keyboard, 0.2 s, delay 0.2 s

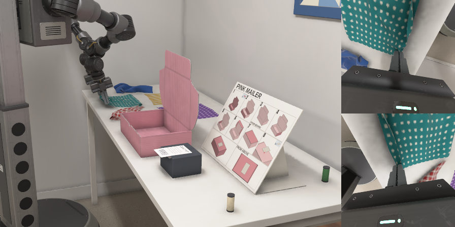R -335 598 2186, 26 96 9, 91 -27 32, 2. L -401 599 2380, 26 96 10, -91 28 -31, 2. Base. Camera 1412, 0 29 96, 100 -1 0

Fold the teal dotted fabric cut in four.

R> a3 f2 s1 x2 L> a4 f3 s1 x2
